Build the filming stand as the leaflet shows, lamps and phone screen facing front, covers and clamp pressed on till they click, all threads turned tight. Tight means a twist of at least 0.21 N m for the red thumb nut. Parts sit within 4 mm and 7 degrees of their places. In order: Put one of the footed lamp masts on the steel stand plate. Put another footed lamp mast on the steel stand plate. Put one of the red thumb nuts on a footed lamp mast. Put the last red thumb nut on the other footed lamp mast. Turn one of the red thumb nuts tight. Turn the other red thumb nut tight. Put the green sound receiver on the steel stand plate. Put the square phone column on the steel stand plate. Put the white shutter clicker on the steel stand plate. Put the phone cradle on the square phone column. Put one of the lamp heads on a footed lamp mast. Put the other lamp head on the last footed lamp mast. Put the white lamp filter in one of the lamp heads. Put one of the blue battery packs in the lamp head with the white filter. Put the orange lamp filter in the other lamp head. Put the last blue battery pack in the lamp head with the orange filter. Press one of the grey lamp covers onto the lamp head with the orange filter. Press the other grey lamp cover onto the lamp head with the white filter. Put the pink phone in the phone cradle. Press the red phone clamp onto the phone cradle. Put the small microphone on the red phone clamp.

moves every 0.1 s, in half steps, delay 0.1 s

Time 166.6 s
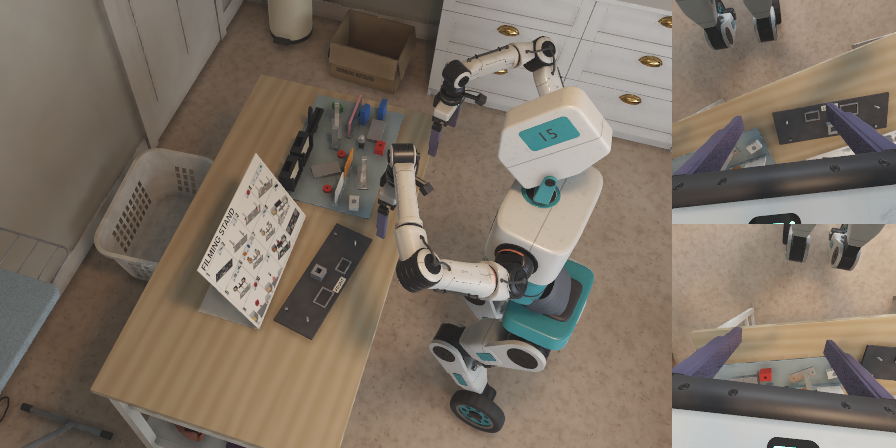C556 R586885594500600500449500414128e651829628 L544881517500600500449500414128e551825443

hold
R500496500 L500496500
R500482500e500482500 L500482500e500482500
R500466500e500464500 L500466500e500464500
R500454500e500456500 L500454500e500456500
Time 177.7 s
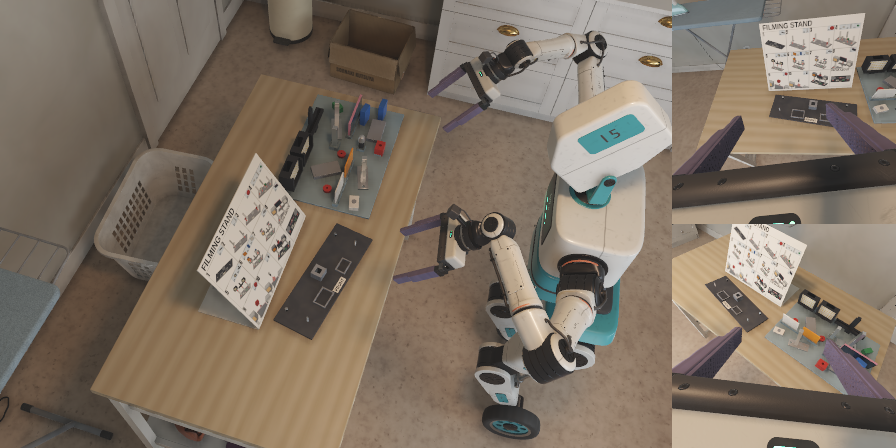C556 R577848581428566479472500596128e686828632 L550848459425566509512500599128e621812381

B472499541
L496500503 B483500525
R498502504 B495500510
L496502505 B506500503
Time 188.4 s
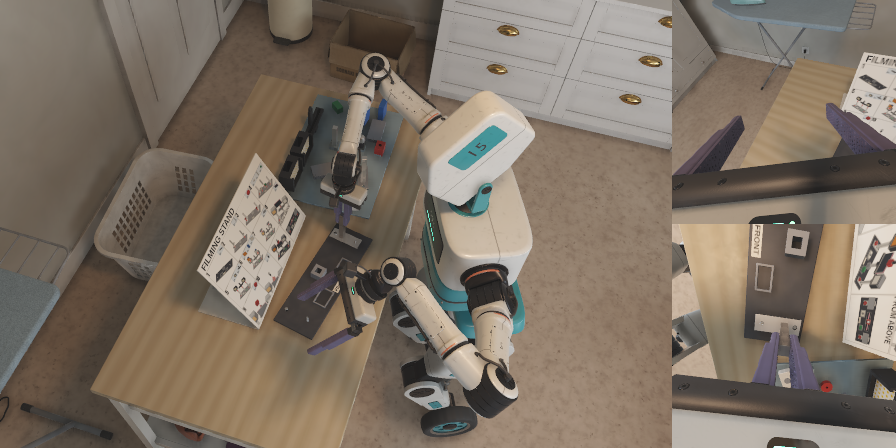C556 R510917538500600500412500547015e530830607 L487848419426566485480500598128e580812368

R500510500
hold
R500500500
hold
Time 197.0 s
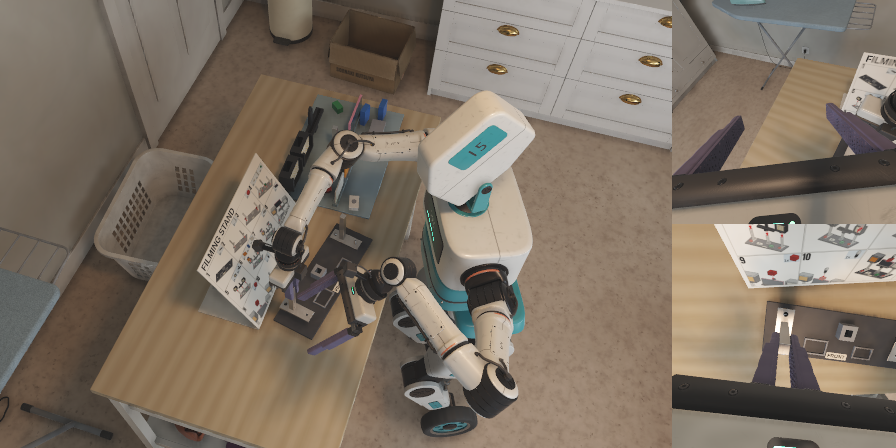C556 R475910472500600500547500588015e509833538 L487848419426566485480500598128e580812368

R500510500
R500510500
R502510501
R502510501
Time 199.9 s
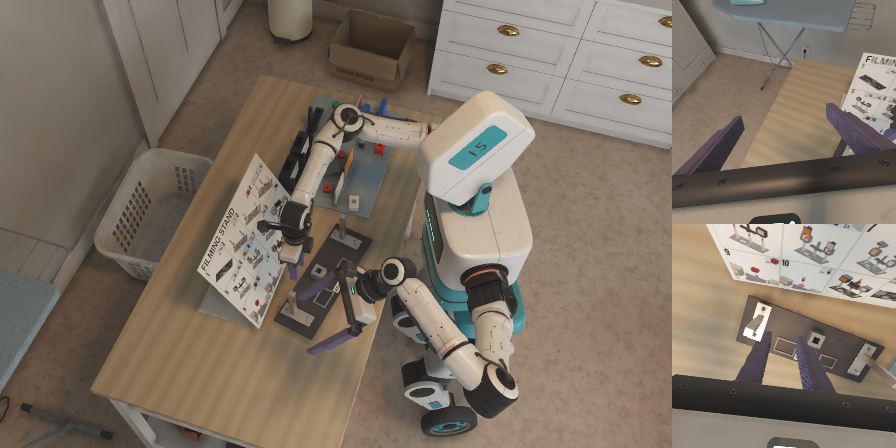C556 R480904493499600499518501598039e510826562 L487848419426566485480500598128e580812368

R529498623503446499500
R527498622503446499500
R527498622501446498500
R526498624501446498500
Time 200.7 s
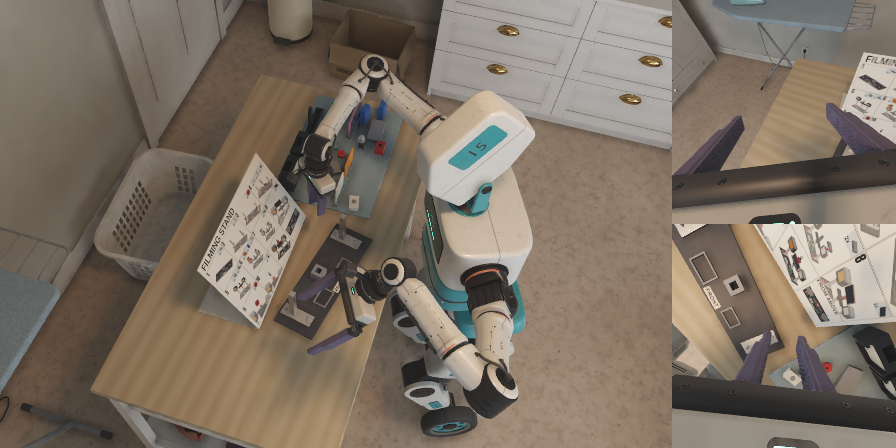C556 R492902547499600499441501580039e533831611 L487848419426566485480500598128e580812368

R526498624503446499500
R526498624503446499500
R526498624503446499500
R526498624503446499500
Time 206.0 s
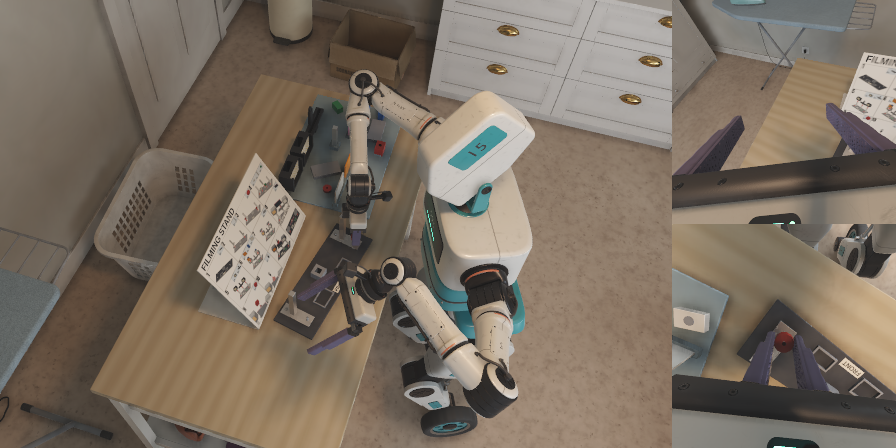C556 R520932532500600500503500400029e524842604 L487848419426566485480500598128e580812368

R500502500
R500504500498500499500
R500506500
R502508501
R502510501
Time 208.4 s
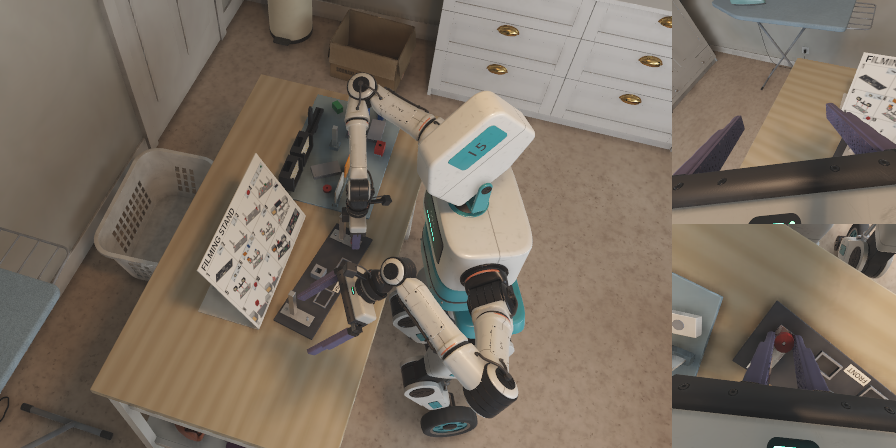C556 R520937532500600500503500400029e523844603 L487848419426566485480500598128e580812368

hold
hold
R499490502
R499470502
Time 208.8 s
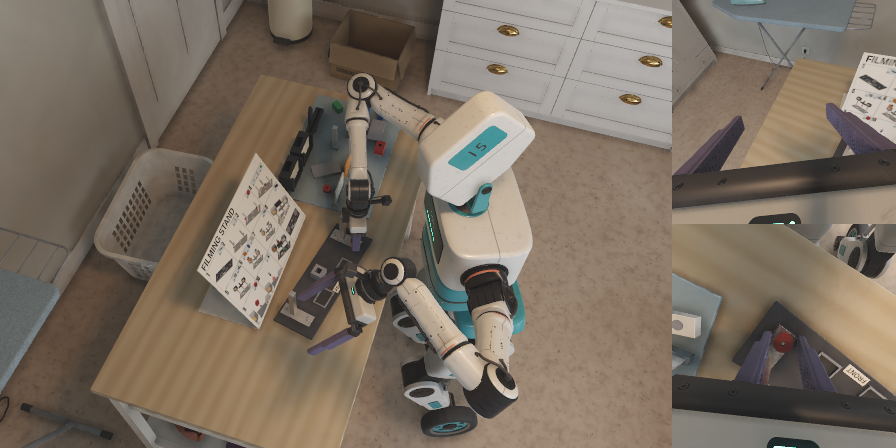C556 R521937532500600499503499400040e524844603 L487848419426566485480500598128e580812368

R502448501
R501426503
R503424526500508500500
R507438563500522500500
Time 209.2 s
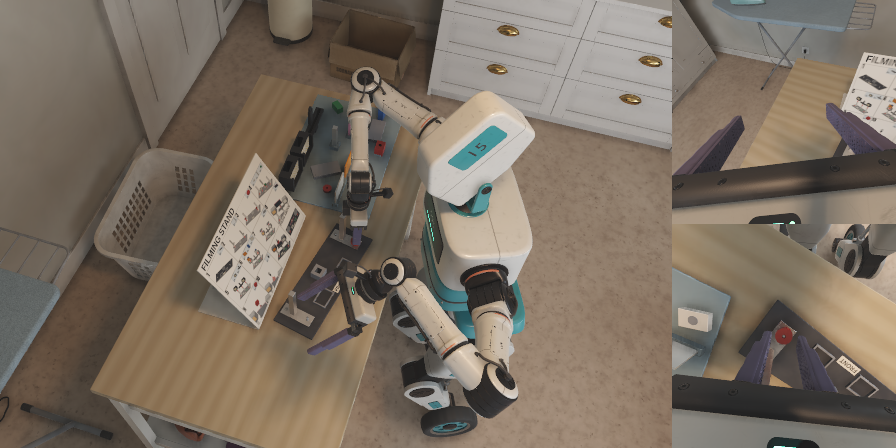C556 R521924533500600499502499400040e529837608 L487848419426566485480500598128e580812368

R510458594500534500500
R511474610501540498500
R498484613501544498500
R478486612503548499500
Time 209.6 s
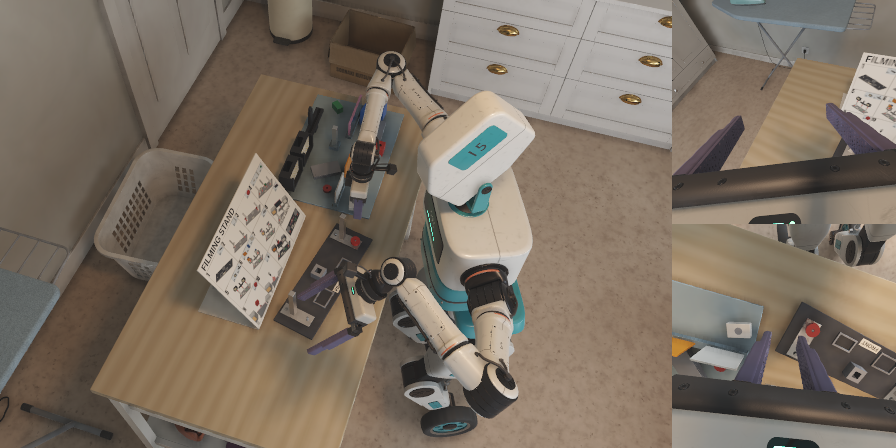C556 R523916554500600498476498403040e554842626 L487848419426566485480500598128e580812368

R453486604503548499500
R429486590503546499500
R417498577503544499500
R413520569503542499500
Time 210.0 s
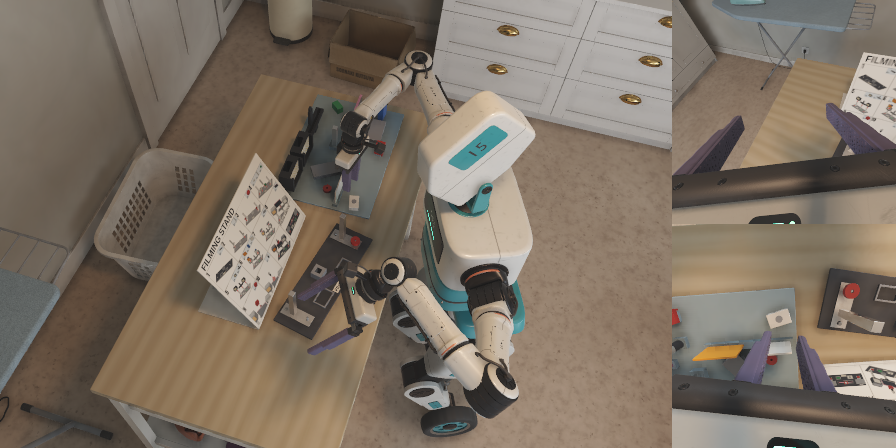C556 R512912575500600498444499417040e564846630 L487848419426566485480500598128e580812368

R425550552502534501500e474494489
R450580533504520502500e475496492
R473584518504510502500e478504494
R492570507e487508496
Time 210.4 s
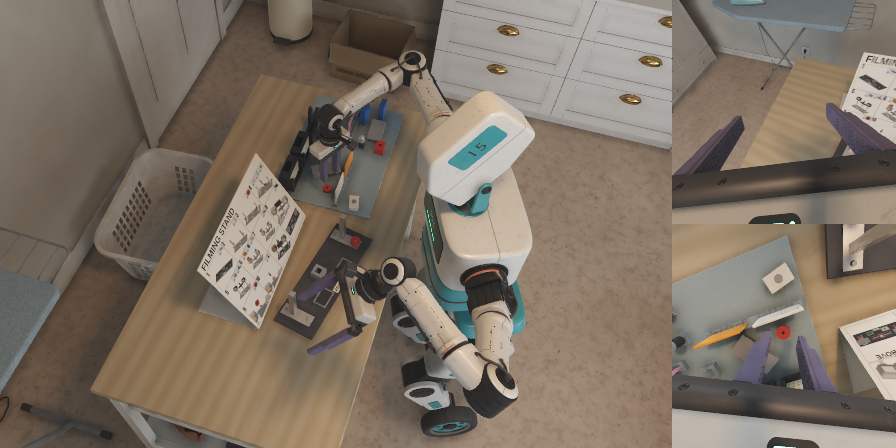C556 R499925585501600499428500431040e558846628 L487848419426566485480500598128e580812368

R499544502e495504497
R500520500
hold
hold
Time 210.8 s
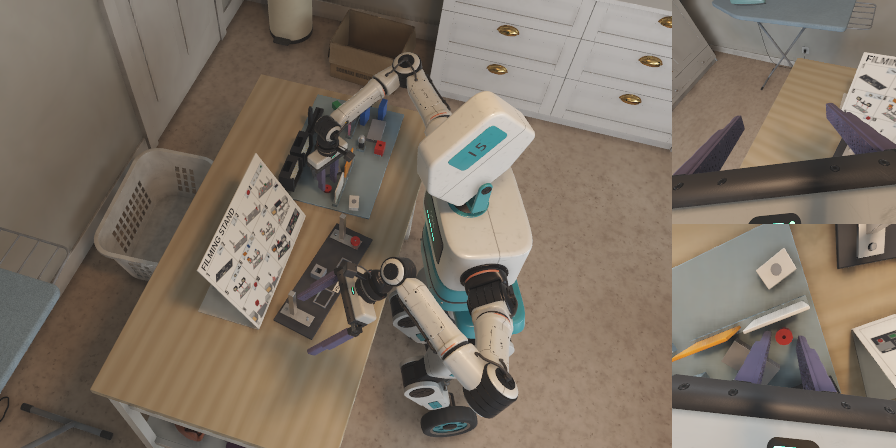C556 R498933585500600500427500431040e557846627 L487848419426566485480500598128e580812368

hold
R496516503
R496532503
R499538502500502500500
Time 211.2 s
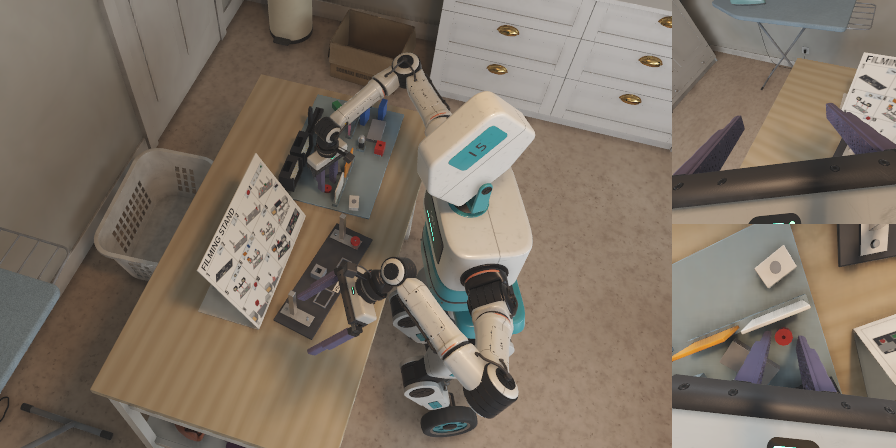C556 R498936586500600500427500431040e556847627 L487848419426566485480500598128e580812368

R502532501499502502460
R499518502
hold
R500500500
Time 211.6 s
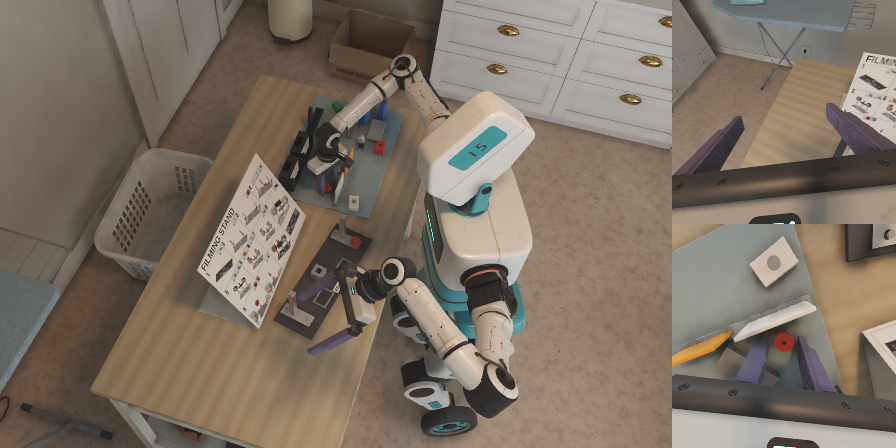C556 R498941586499600500427499432029e556847627 L487848419426566485480500598128e580812368

hold
hold
R500496500
R500472500
R501442498
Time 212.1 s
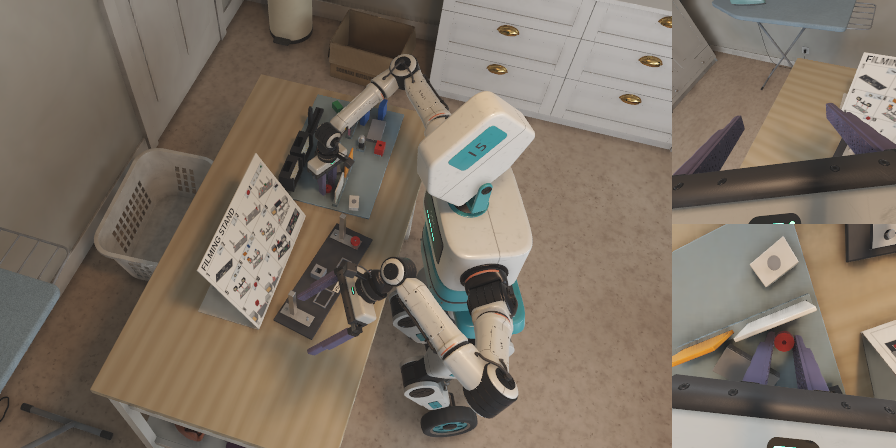C556 R498940586499600500427499432029e557847627 L487848419426566485480500598128e580812368

R500412491501502498500
R497396479501506498500
R495412442501516498500
R493438405501528498500e435458468
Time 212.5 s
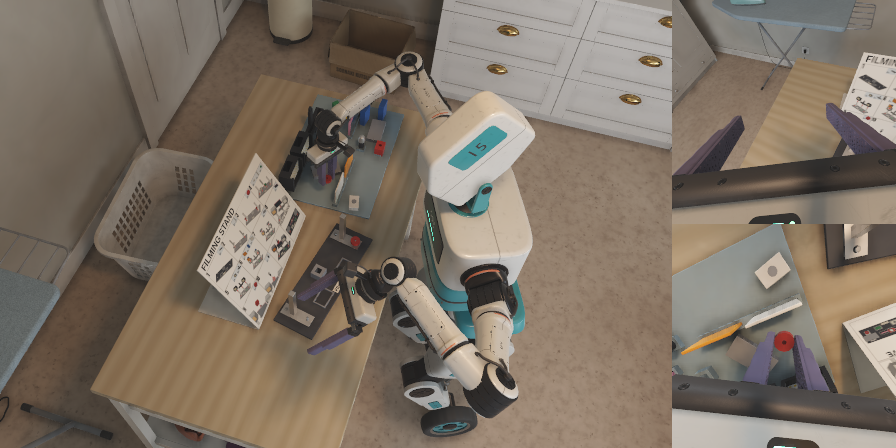C556 R497920582499600500424499435029e556844627 L487848419426566485480500598128e580812368

R490462384501534498500
R489476377500536500500
R488484374497538501500
R488482374497538501500e421464425
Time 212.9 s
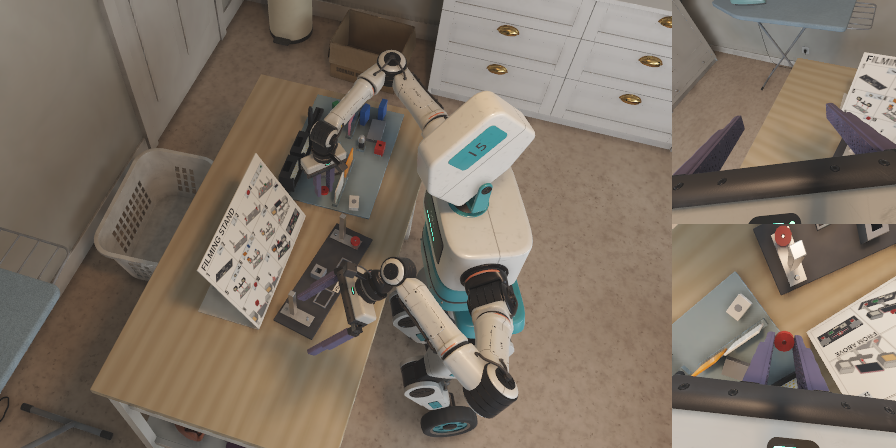C556 R495912557500600501410500456029e536835614 L487848419426566485480500598128e580812368

R489482372497538501500
R489482372497538501500
R490482375497538501500
R489482377497538501500e448476397
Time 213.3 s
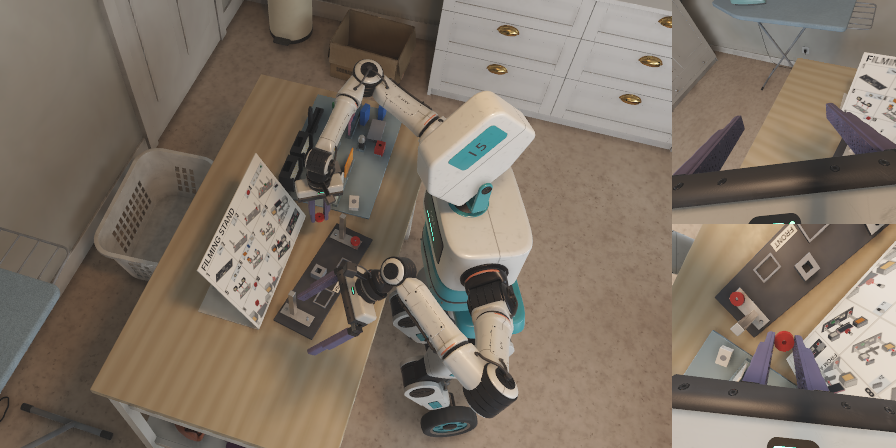C556 R492908529500600501401500484029e520829594 L487848419426566485480500598128e580812368

R488482374497538501500e456478389
R488482374497536501500e466484388
R488484374497536501500
R488482374497538501500
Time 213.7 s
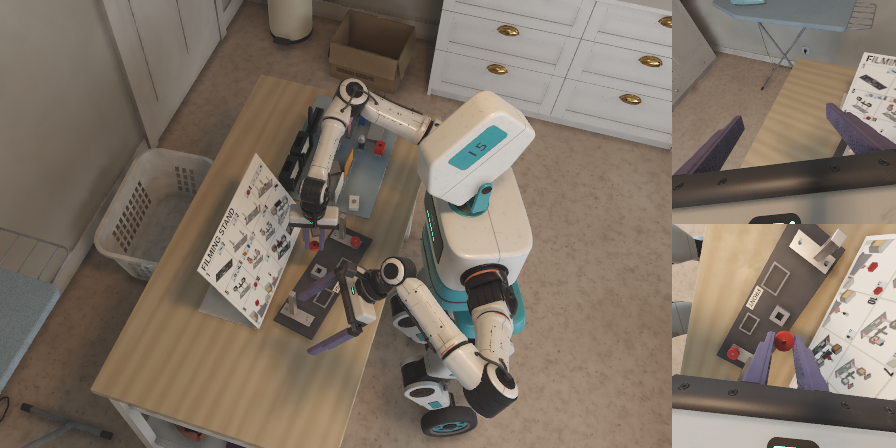C556 R489904501500600501401500512029e511825568 L487848419426566485480500598128e580812368

R488488374499538502500
R488500378499536502500
R489538396497530501500
R490578421496524503500
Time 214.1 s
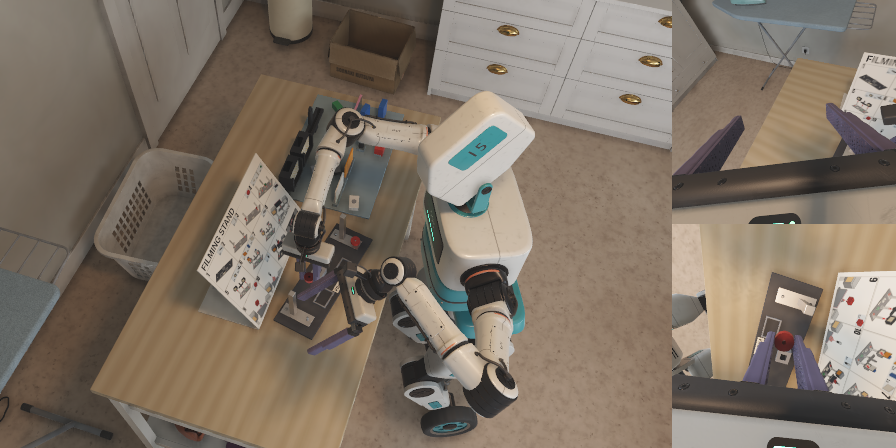C556 R486904474501600501408500539029e510828542 L487848419426566485480500598128e580812368

R492604458498514504500
R495612487
R496594500
R497566501
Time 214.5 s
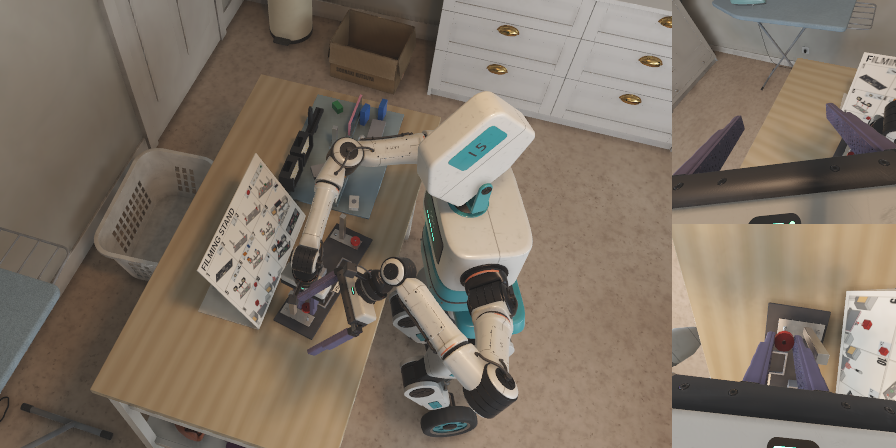C556 R485926466500600500412500547029e509841534 L487848419426566485480500598128e580812368

R499532502
R499510502
hold
hold
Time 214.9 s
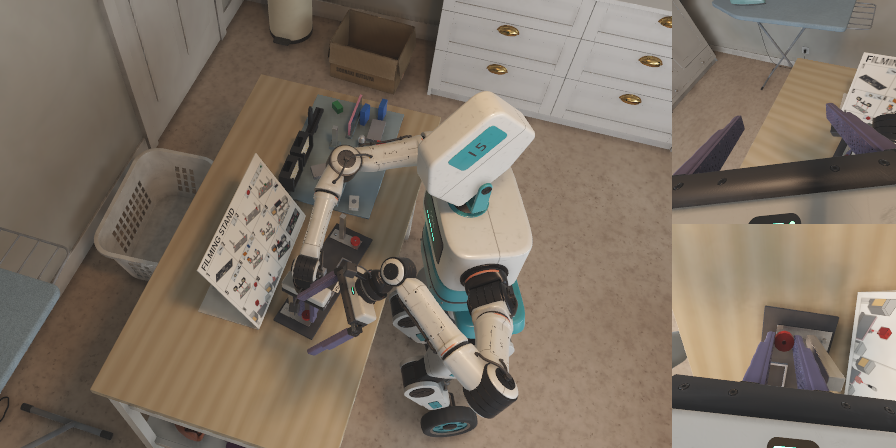C556 R485932466499600500412499547029e509843534 L487848419426566485480500598128e580812368

hold
R501500503
R502502505501502498500
R502506505
R501512503
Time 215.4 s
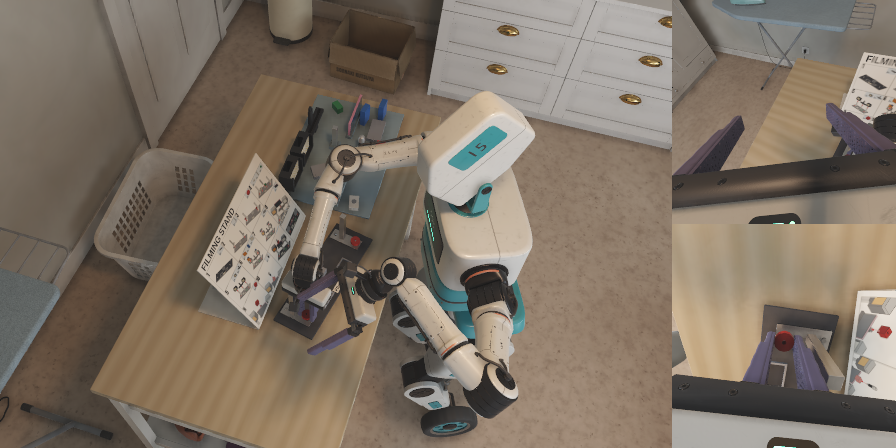C556 R485932467500600500412500548029e509843535 L487848419426566485480500598128e580812368

R500512500e502498496
R500512500
R500510500
R500512500
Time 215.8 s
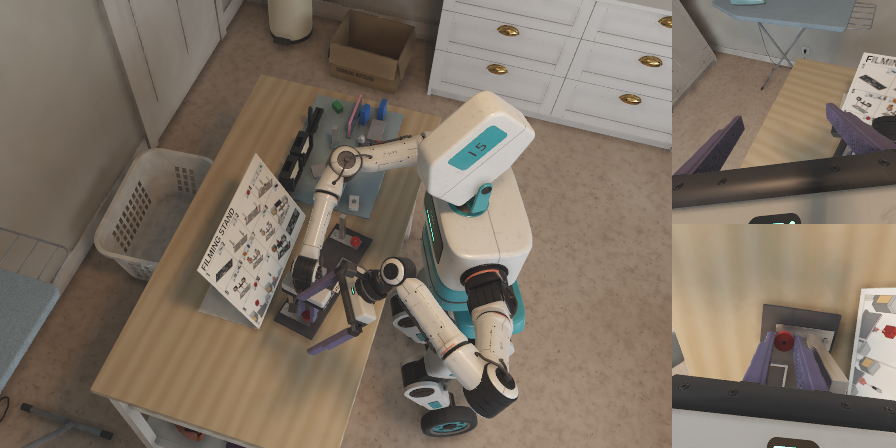C556 R485935467500600500412500548029e509844534 L487848419426566485480500598128e580812368

R500510500
R500510500
R500510500
R500508500
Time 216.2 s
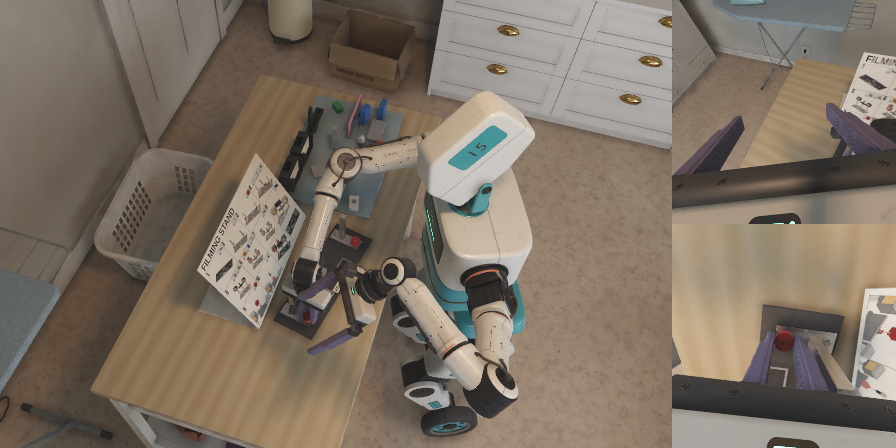C556 R485937467500600500412500548029e509845534 L487848419426566485480500598128e580812368

hold
hold
R500500500
R503498499500500500510
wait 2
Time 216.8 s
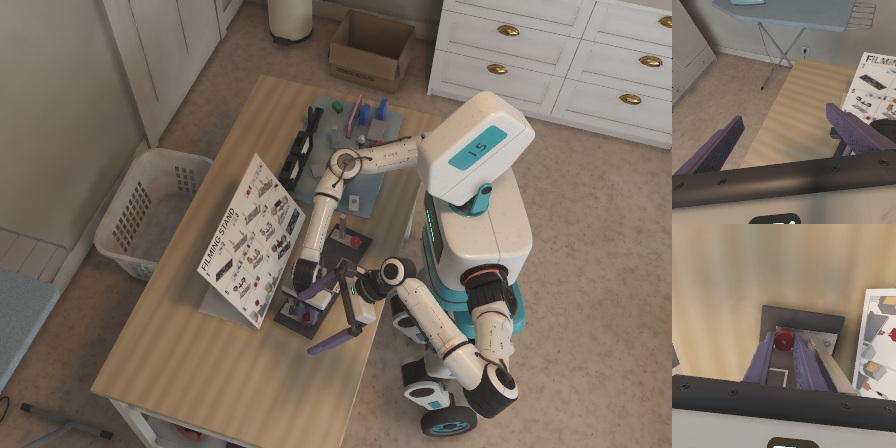C556 R485938467500600500412500548029e509845534 L487848419426566485480500598128e580812368

hold
hold
hold
R498496499
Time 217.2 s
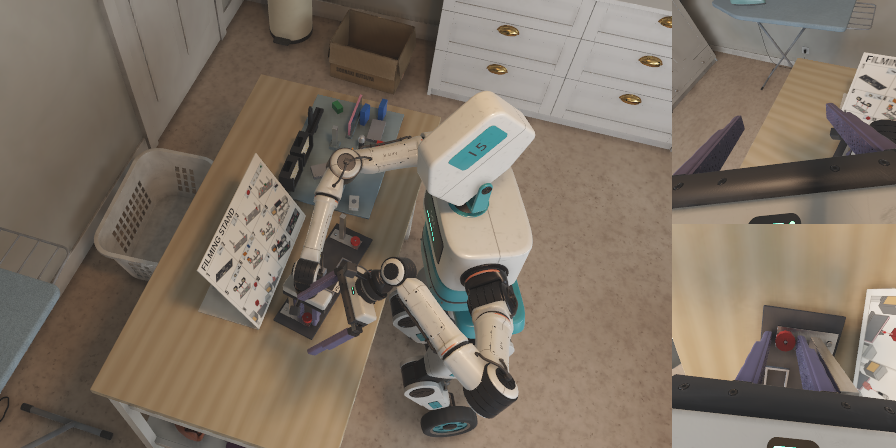C556 R486937467500600500412500548039e509845534 L487848419426566485480500598128e580812368

R500480500
R505462504499496502500 L499504502501498498460
R529462523499486502500 L499524511504488493460
R557474543500474500497 L499550524508476488460
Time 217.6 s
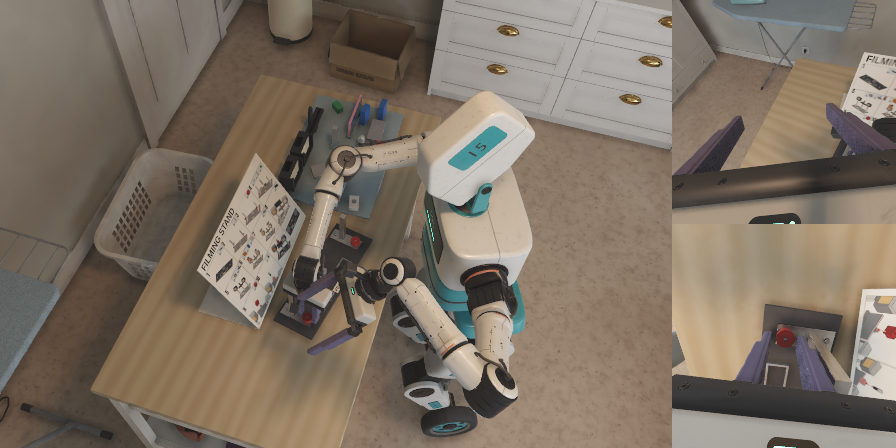C556 R487932468499600500411499545039e508840538 L487849419427567484478500598124e577810370

R578484563501464498500 L498578541513464482460
R590490575501458498500 L498598550516454477460e405456576
R590494584501454498500 L498606555520450474463e398470586
R582496592502452496500 L499608557521450475500e400494580
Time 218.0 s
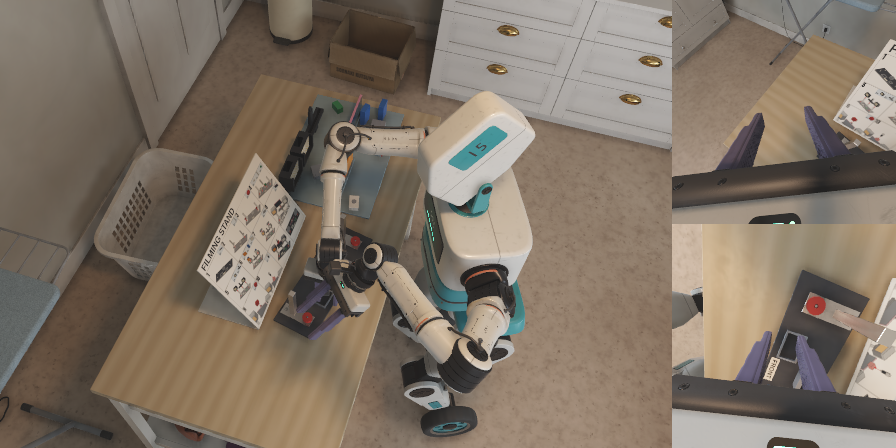C556 R505928482498600499402498519036e508832554 L487867429445579472450496587042e558802386

R566496602504450497500 L500610560524450478500e407516572
R552496612503450499500 L499610562526450479500
R533494619501452498500 L498608564528450480500
R518494622502454496500e538490621 L497606565529450483500
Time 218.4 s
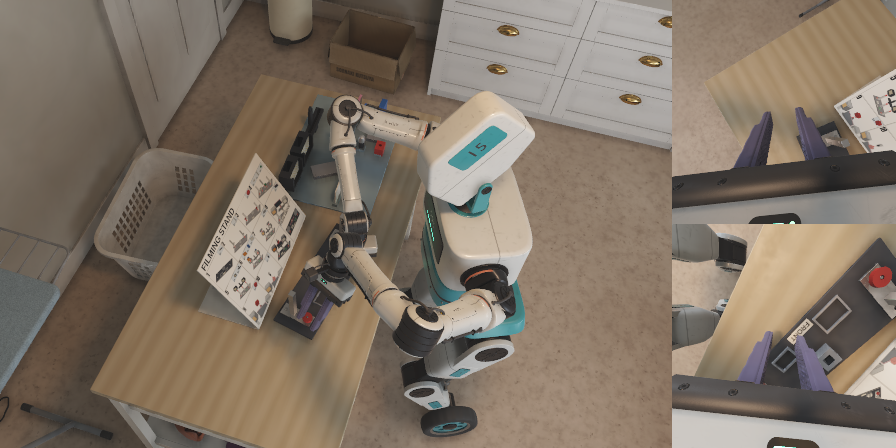C556 R518927504498600499402498481036e512829576 L487891442472592471420495560036e539809401

R508494620504456497500 L497606565529450485500
R505498612503460499500 L497604565529450487500
R502512581503470499500 L494600566530450488500
R501524547503482499500 L493594564529454490500
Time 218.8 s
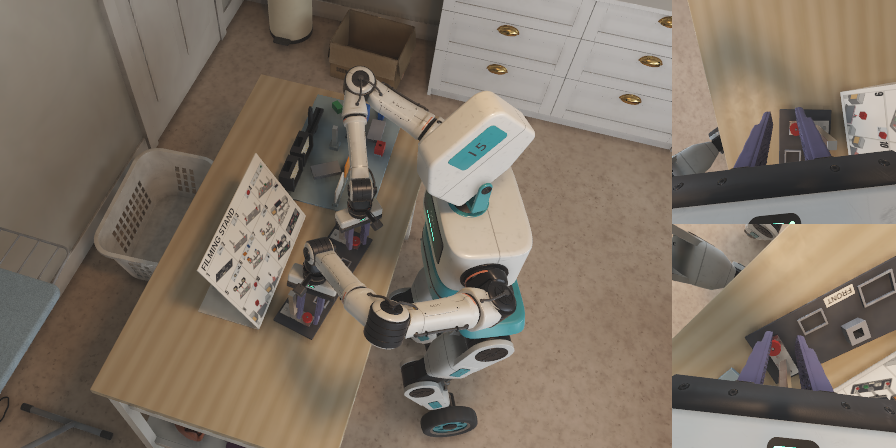C556 R521926529499600499412498452036e524829600 L486915456493598484403497523036e527824408

R499520520 L494574548525464494500
L495550533517474497500
L497524516509486500500
hold
